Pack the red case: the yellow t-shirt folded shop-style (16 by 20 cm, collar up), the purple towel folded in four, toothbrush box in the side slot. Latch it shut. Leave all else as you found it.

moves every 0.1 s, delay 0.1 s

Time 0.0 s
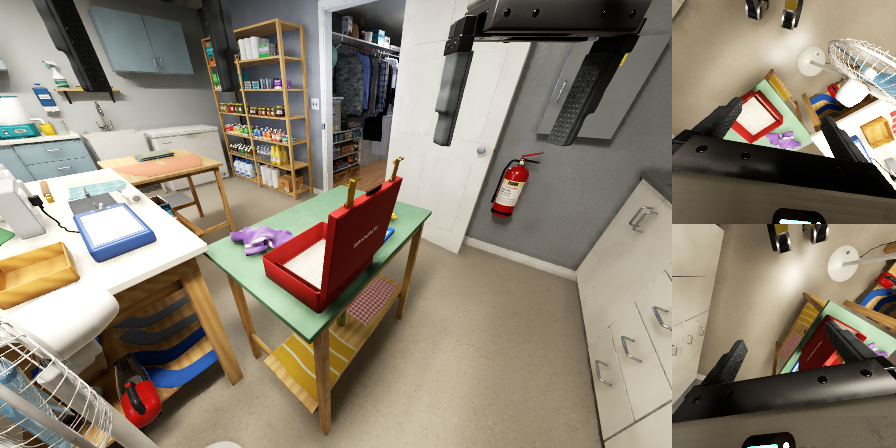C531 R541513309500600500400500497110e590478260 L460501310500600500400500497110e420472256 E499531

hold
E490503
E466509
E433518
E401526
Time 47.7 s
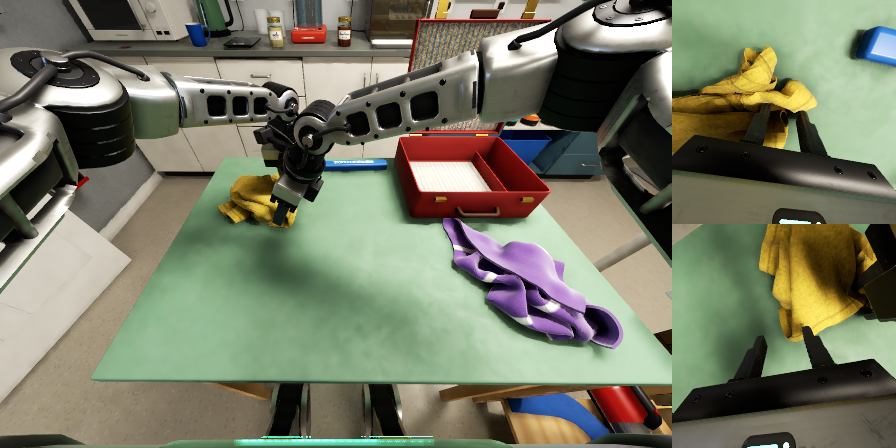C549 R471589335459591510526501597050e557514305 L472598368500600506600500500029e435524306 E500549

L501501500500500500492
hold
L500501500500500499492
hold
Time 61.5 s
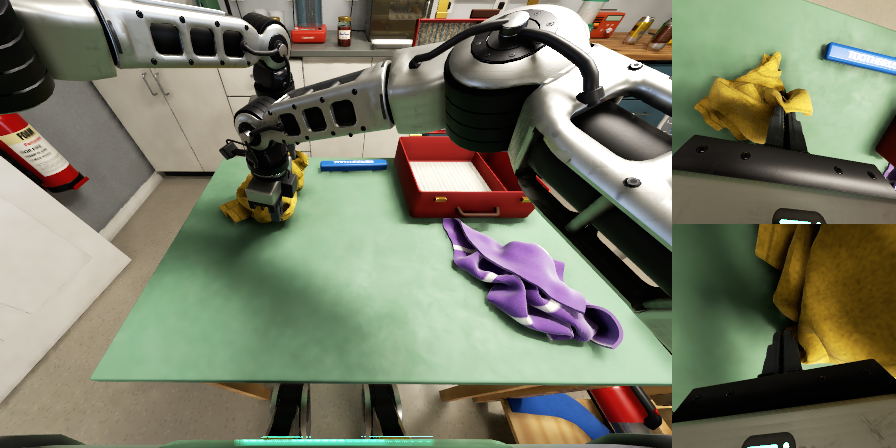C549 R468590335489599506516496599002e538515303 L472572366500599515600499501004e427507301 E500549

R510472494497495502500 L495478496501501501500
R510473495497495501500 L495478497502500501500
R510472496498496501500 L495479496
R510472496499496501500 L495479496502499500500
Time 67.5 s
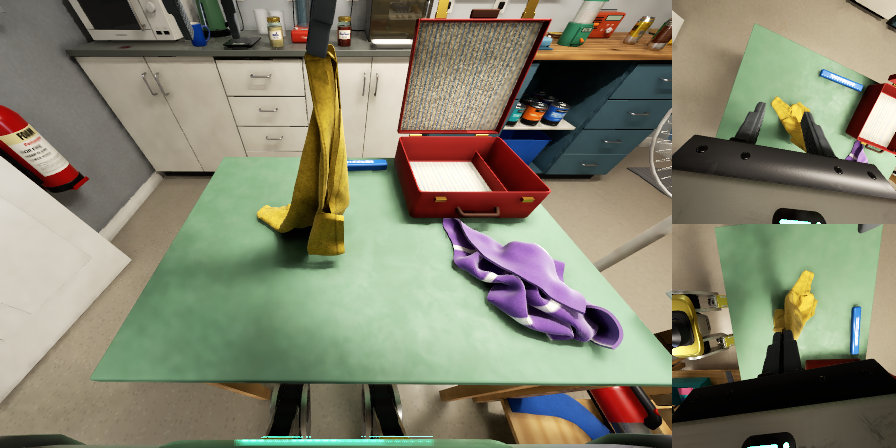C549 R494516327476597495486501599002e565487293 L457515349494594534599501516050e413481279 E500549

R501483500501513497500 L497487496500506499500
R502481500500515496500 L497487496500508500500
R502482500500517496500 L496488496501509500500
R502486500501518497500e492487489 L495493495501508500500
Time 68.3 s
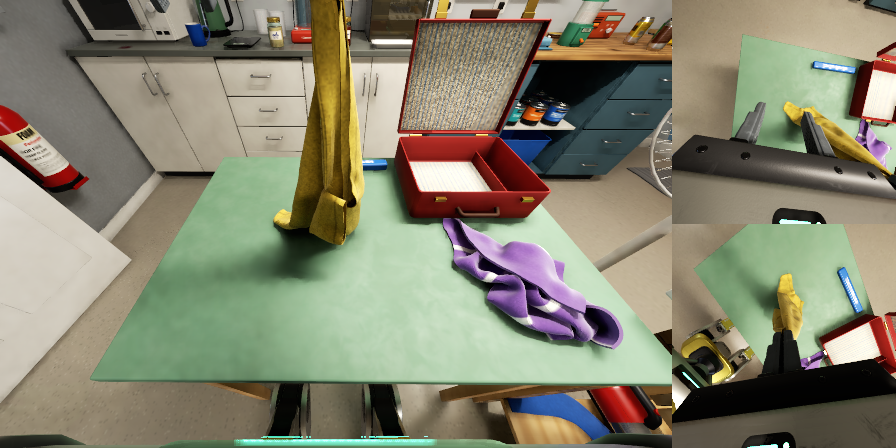C549 R496504327484598507537500593002e559477285 L453509345505592538600498491050e405483275 E500549

R502493501500518500500 L493504495504508499500
R502494500500518500500 L492505495504508499500
R502494500500518500500 L491505495503509499500
R502494500500518500500 L492506496503509499500
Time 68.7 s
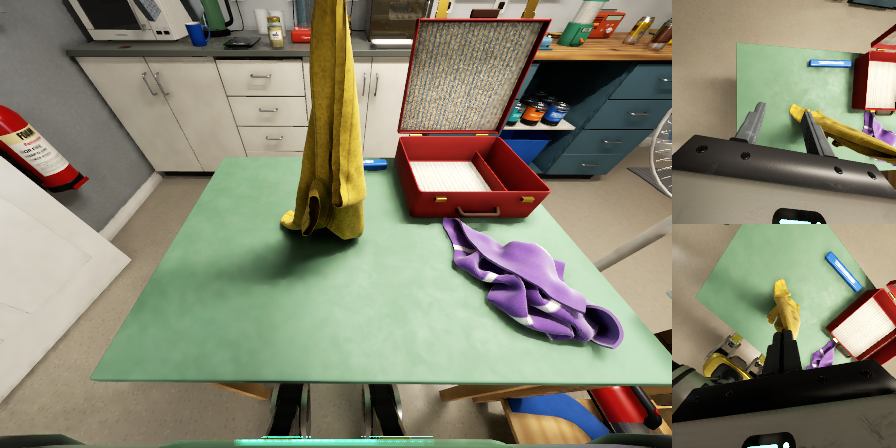C549 R497501327486598511561500579002e558475282 L450511343512590542597498478050e397487271 E500549

R502495500500518500500 L492507495503508499500
R503495500500518500500 L492507495503508499500
R503495500500518500500 L492507495503508499500e485510489
R503496500500518500500 L493508495503508498500
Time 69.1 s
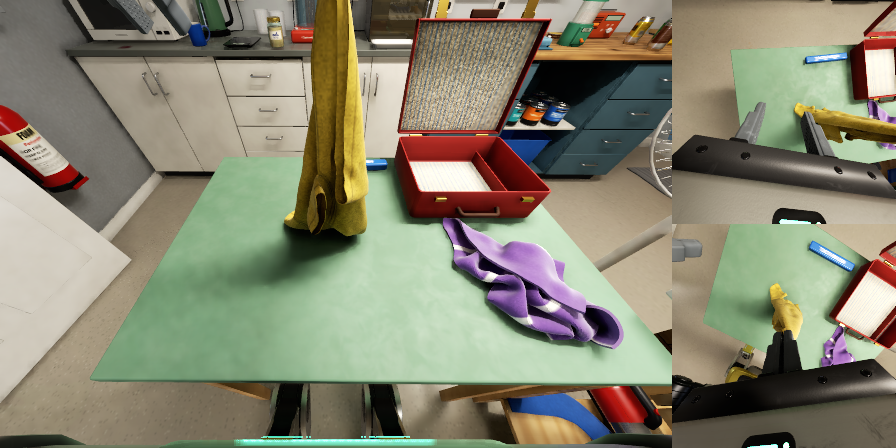C549 R498499327490598514581500559002e557473280 L446514341518588545594498466050e390492267 E500549

R503496499500518499500 L493508495504509498500
R502497499500518500500 L494508495504509499500
R502497500500518500500 L495508495503508499500
R503497500500518500500 L497508495503508499500
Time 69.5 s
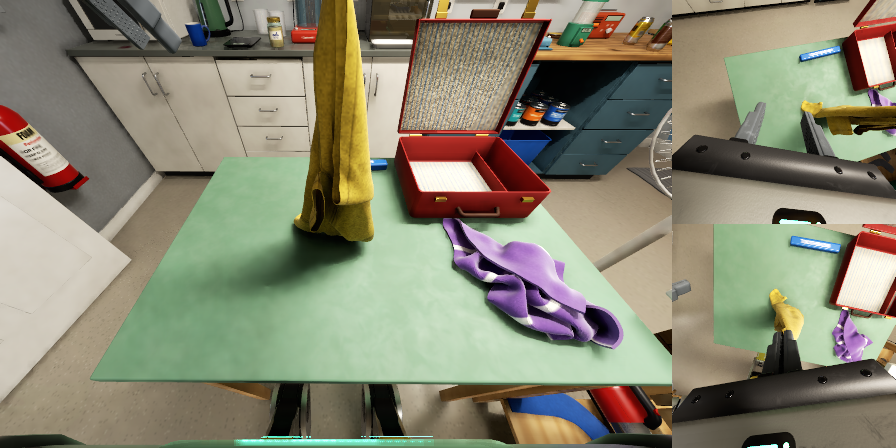C549 R499497327494598516594500535002e555471278 L443518339526585546588498453050e384498263 E500549

R503497500500518500500 L497508495503508499500
R503498500500518500500 L499508495503509498500
R503498500500518501500e496495494 L500508495503509498500
R503498500499517503500 L501508495504509497500
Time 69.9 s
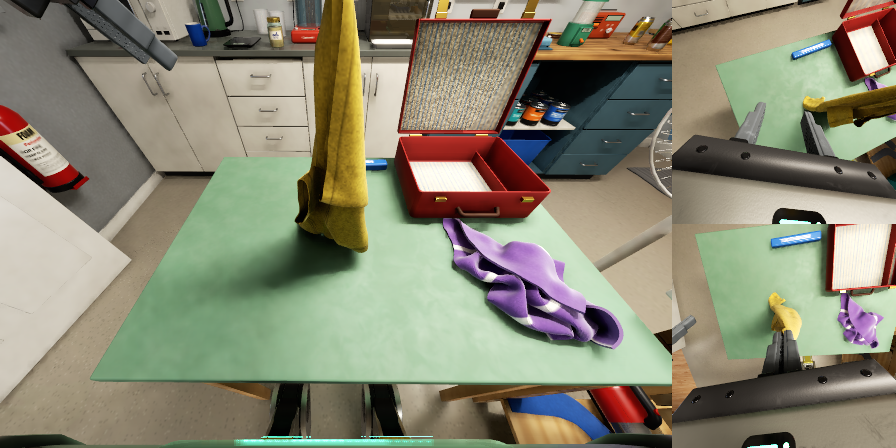C549 R500496327498598517600500507002e553469275 L443521337534582547581499442050e380504260 E500549

R502498499500517504500 L502507494504509496500
R502498500500518505500 L502508494503509495500
R502498500500518505500 L502508494503509494500
R502498500500517504500 L502508495504509495500
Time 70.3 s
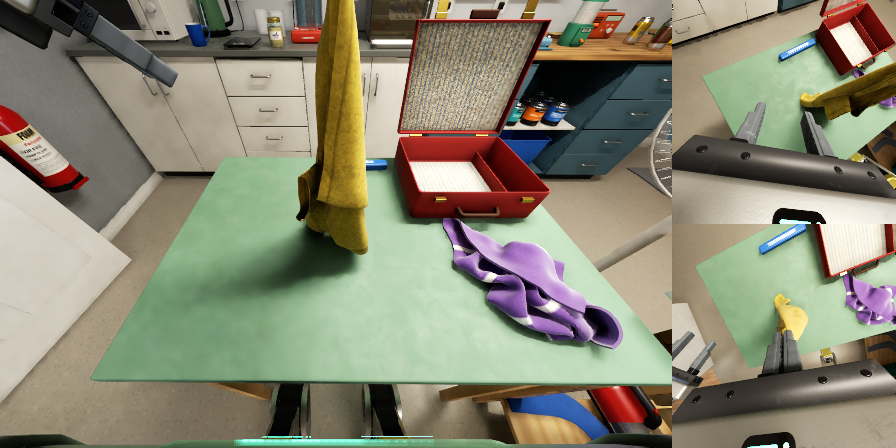C549 R501496327496598518598508480002e555468274 L444525334547576545572497431050e377510257 E500549

R502498500500517504500 L503508495504510495500
R502499500500517505500 L502509494503510495500
R502499500500517505500 L502509494503509495500
R502498499499517505500 L502509494503509495500
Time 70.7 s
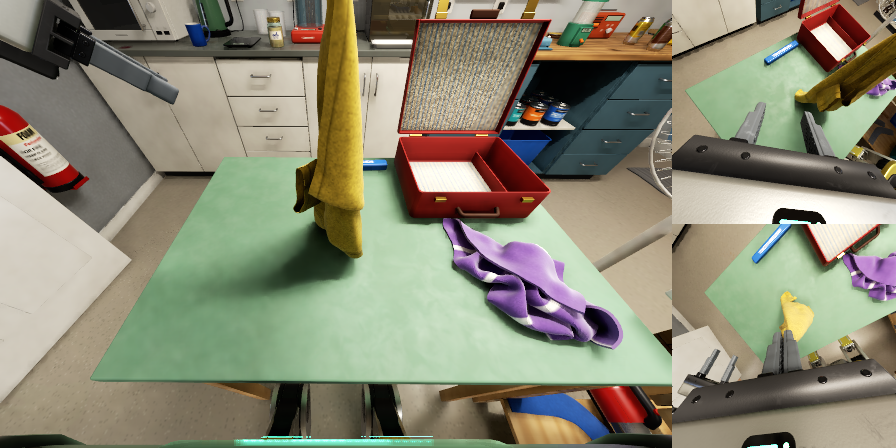C549 R502495327494598519589514456002e556467272 L445529332558570542561496421050e374516253 E500549

R502498500499518505500 L502510494503510495500
R503499500500518504500 L502510494504510495500
R503499500500517504500e501495491 L503510494504509495500
R503498500500517505500 L503510494503509495500
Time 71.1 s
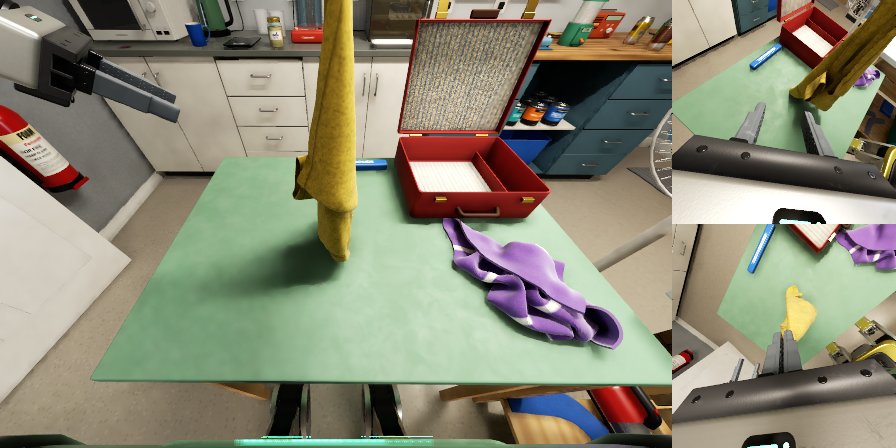C549 R503495327493598520575519436002e557466271 L446533329568563537550496414050e373519251 E500549

R502499500500517505500 L502511494503509495500
R503499500500517504500e505499498 L502511494503509495500
R503499500500517504500 L503511493503510495500
R503500500500516504500e505500499 L502510494503509495500
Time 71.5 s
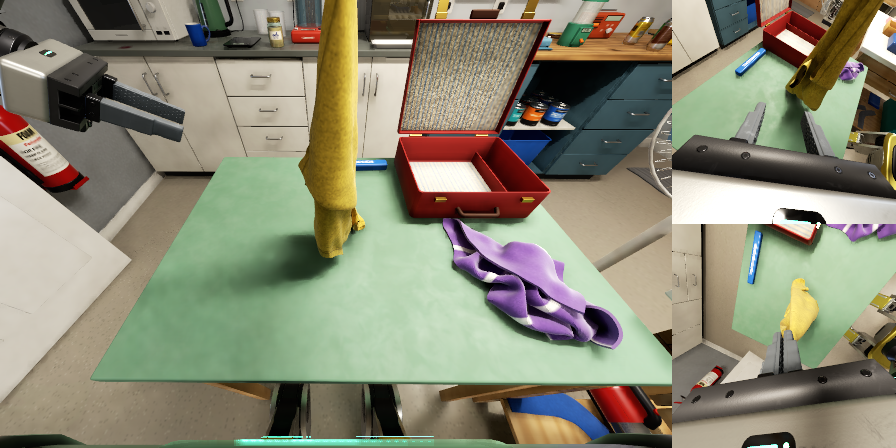C549 R504494327492597522554523419002e558465268 L447537327577556529537498407050e372523248 E500549

R502500500500515504500 L502509495503507496500
R501499500500511503500 L502507496502506497500
R501499500500508502500e503501501 L501505497501504498500
L500502499501502499500
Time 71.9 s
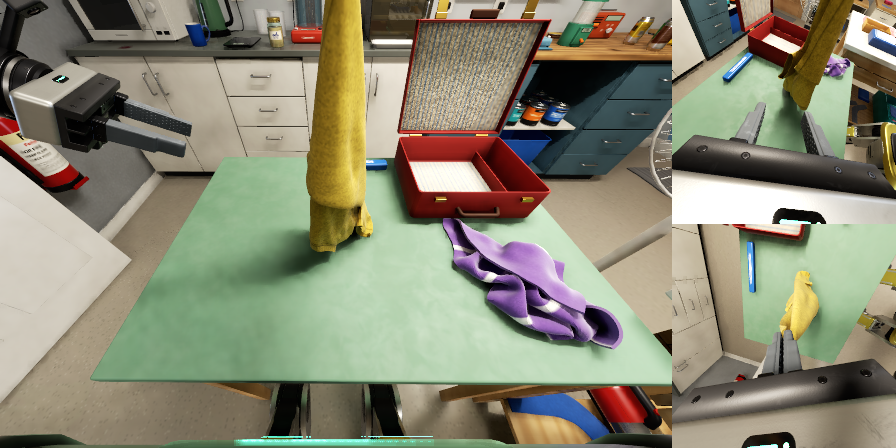C549 R505494327491597524534526410002e560465267 L448541324583550523527499404050e371525248 E500549

hold
hold
R500500500
hold
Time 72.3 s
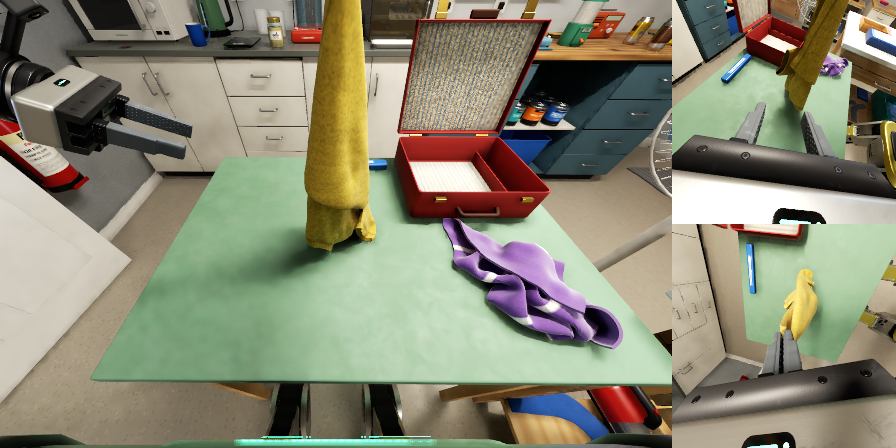C549 R505494327491597524533526409002e560465268 L448541324584550522526500403050e371525247 E500549

hold
hold
hold
hold
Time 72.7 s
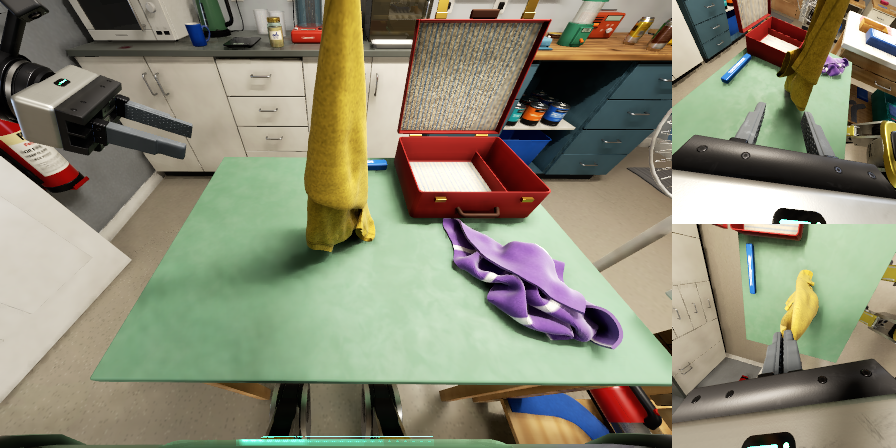C549 R505494327491597524534526409002e560465268 L448541324584550522526500403050e371525247 E500549

hold
hold
hold
L505503501500502498500
L509505503500503496500
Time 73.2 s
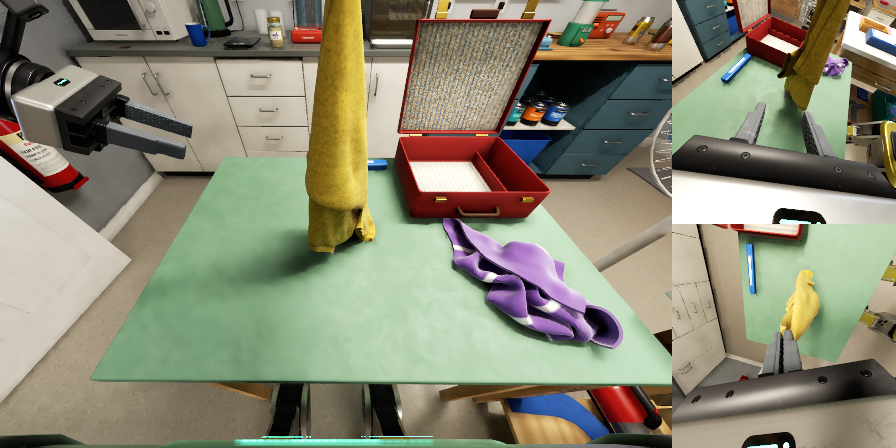C549 R505494327491597524534526409002e560465268 L448541324584550522526500403050e371525248 E500549

L514508506501505494500
L517510508501507492500
L521512510501507491500
L523512510501508490500e508500524
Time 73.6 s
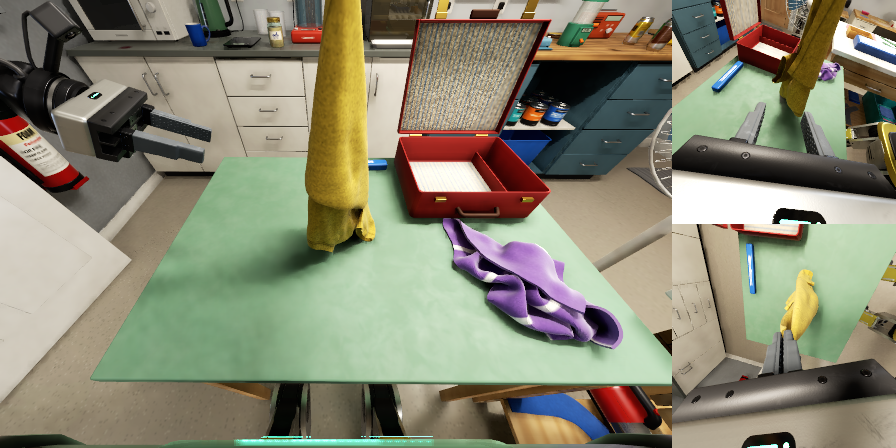C549 R505494327491597524534526409002e560465268 L453544327589542516518499402050e373525253 E500549

L523512510501509490500
L522513510502508490500
L521513509502507490500
L518510508501507492500
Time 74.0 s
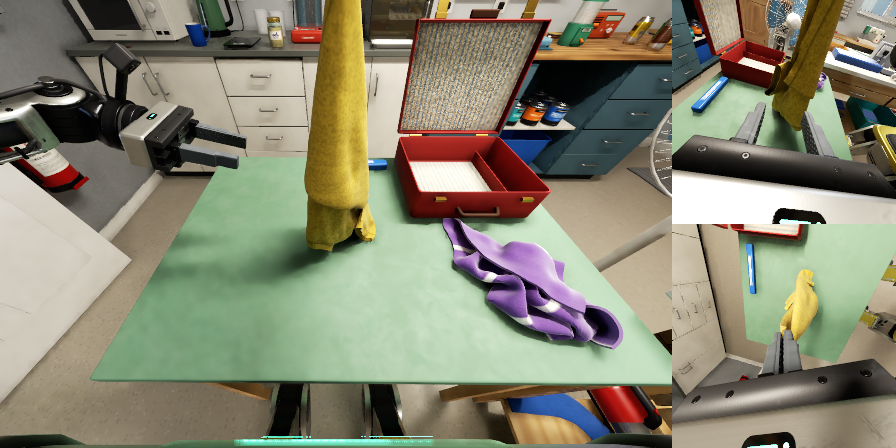C549 R505494327491597524534526409002e560465268 L465551332597526504504499400050e379528268 E500549

L514508506500506494500
L510505504501504495500
L505503502
hold
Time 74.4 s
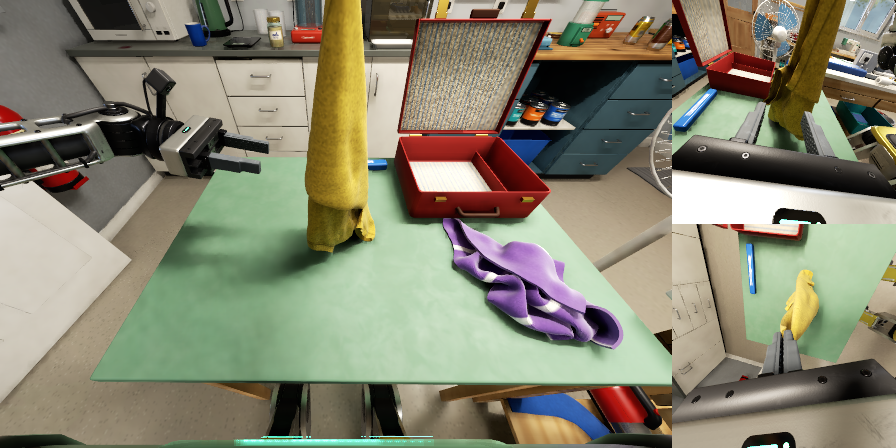C549 R505494327491597524534526409002e560465268 L470554334598517496496500400050e382532274 E500549

hold
L502499500500502500492
L504499501500505500500
L506499501500508501496
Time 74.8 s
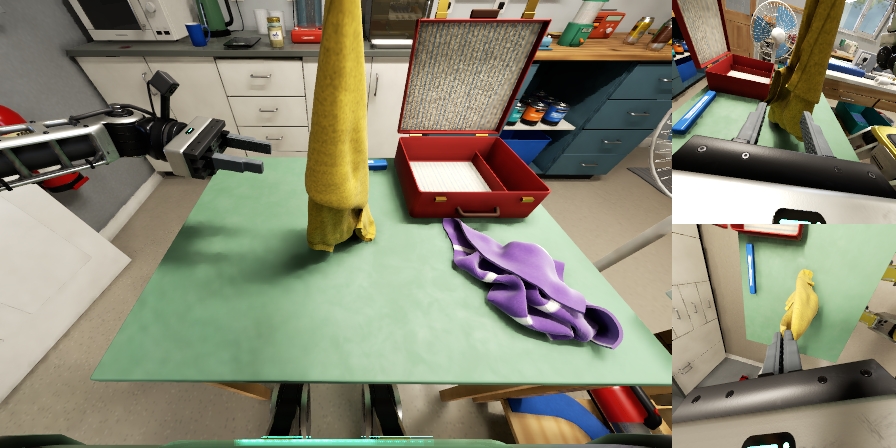C549 R505494327491597524534526409002e560465268 L471554334598517494494500400042e384532276 E500549

L506499501500510501500
L508498502500511501500
L509498502500513501500
L509497502500513501500e522496524
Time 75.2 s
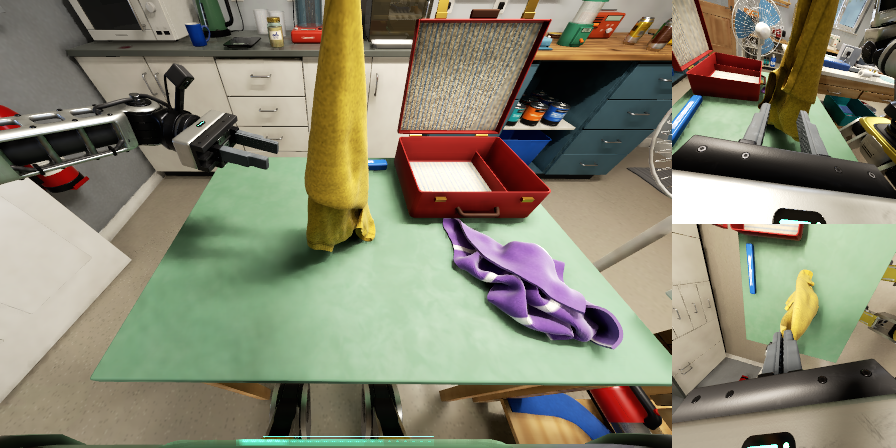C549 R505494327491597524534526409002e560465268 L474553335596518478478500402038e391531284 E500549

L509498502500513501500e524496522
L509498502500513500500
L509498502500513500500
L508498502501514501500
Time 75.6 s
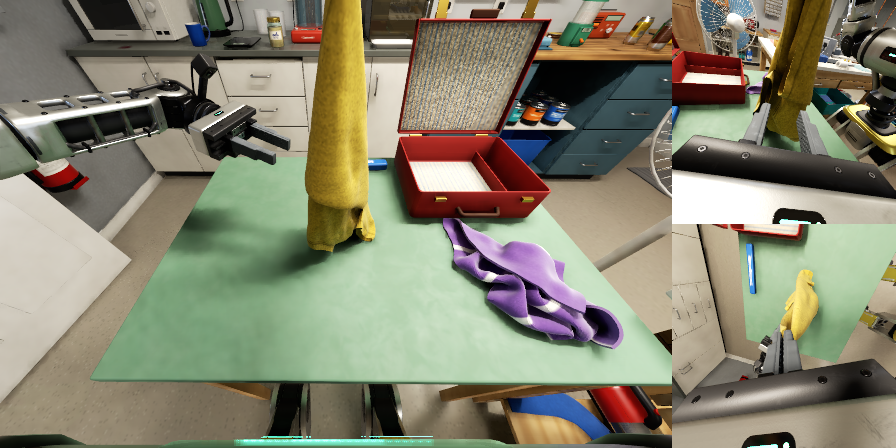C549 R505494327491597524534526409002e560465268 L478552336589519459459500409038e402531294 E500549

L508498502501513501500
L508498502500512501500
L507498502500511501500
L505499502500508500500
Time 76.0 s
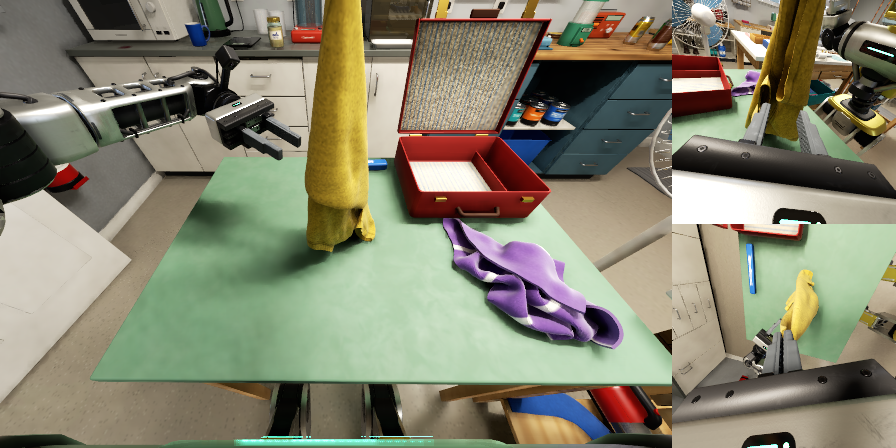C549 R505494327491597524534526409002e560465268 L481551337579521443442500419038e416531301 E500549

L504499501500506500500
hold
hold
hold
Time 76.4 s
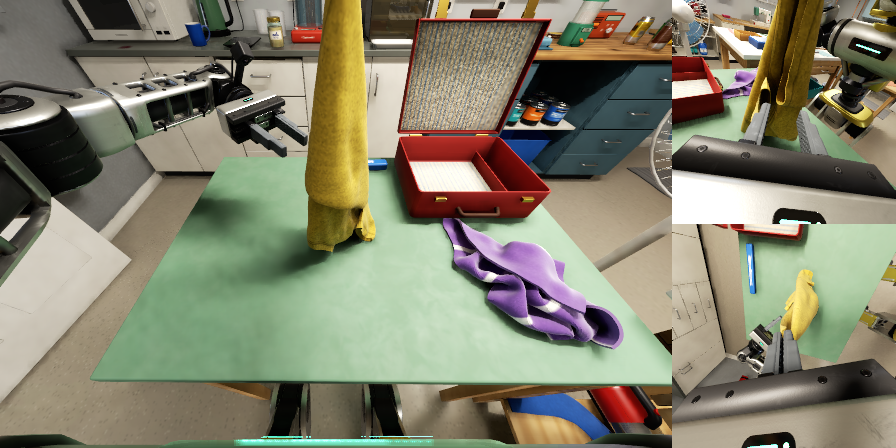C549 R505494327491597524534526409002e560465268 L483551337575521437436500423038e420531303 E500549

hold
hold
L503500499
L506501498
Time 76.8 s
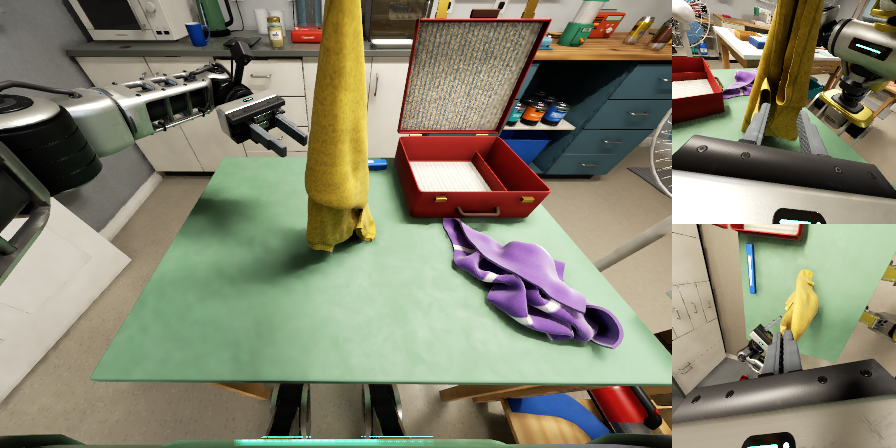C549 R505494327491597524534526409002e560465268 L483551337575521437436500423038e420531303 E500549

L510502496
L513502494
L514502492
L514503491
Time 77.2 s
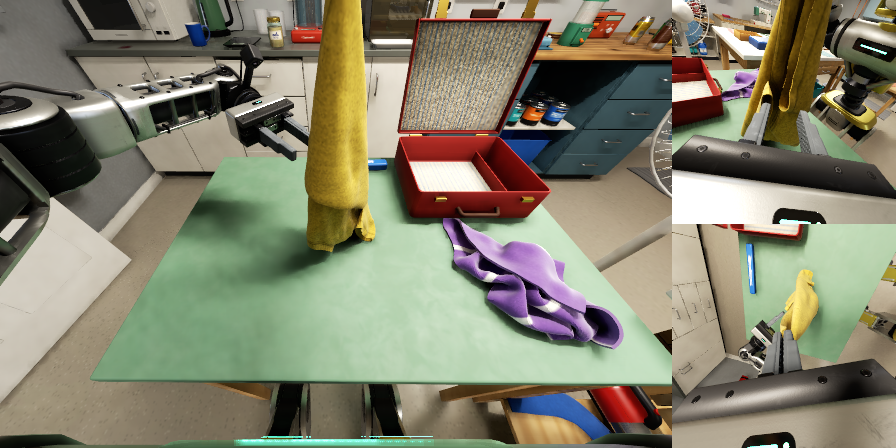C549 R505494327491597524534526409002e560465268 L488551334575521437436500423038e420532303 E500549

L513504490
L512503490e496497499
L509502492
L505502494
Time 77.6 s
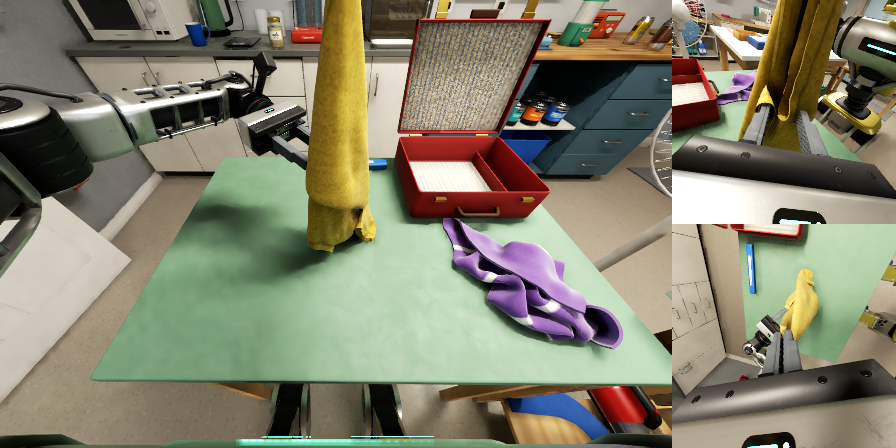C549 R505494327491597524534526409002e560465268 L493553331575521437436500423038e418532302 E500549

L502502497
hold
hold
hold
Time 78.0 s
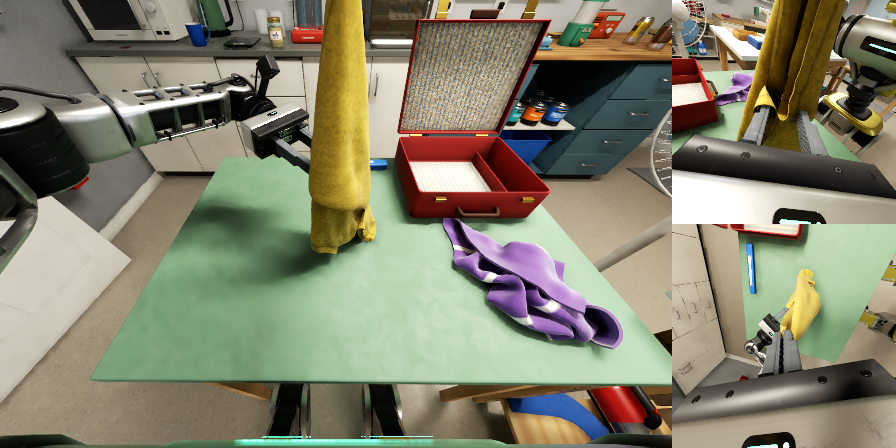C549 R505494327491597524534526409002e560465268 L494553330575521437436500423038e417531302 E500549

hold
hold
hold
hold
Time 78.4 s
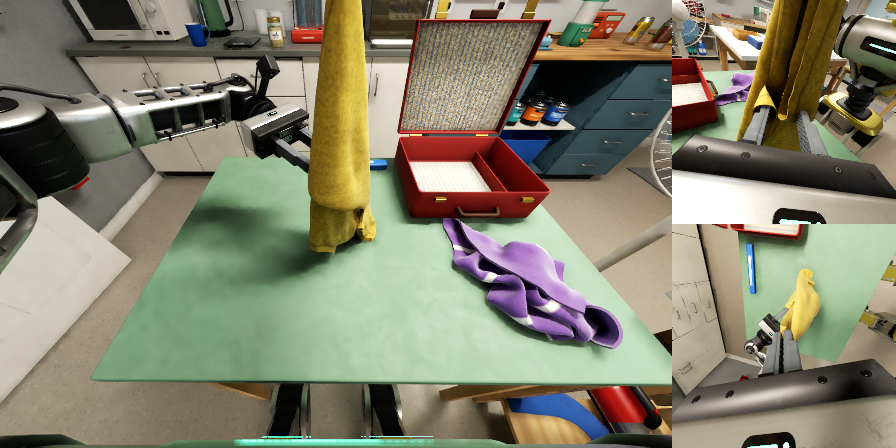C549 R505494327491597524534526409002e560465268 L494553330575521437436500423038e417531302 E500549

hold
hold
L496500503
L493500506
L490499509
